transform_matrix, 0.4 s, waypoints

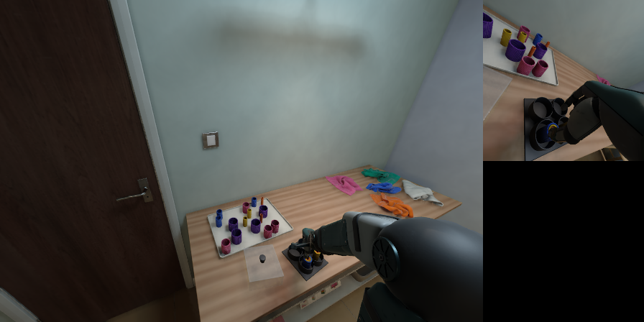R 490 -72 893, 2 -1 -100, 98 -19 2, 27, tips 15 18 124, 15 76 125, 7 44 74. Base. Camera 30 177 1530, 90 4 -44, 4 -100 0
matrix: 0.192 0.981 0.018 0.490 0.981 -0.192 -0.008 -0.072 -0.005 0.019 -1.000 0.893; gripper: 0.027; thumb: 0.015 0.018 0.124; index: 0.015 0.076 0.125; middle: 0.007 0.044 0.074
base: 0.000 0.000 0.000

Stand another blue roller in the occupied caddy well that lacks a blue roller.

matrix: -0.167 0.986 0.026 0.557 0.984 0.168 -0.052 0.061 -0.056 0.017 -0.998 0.902
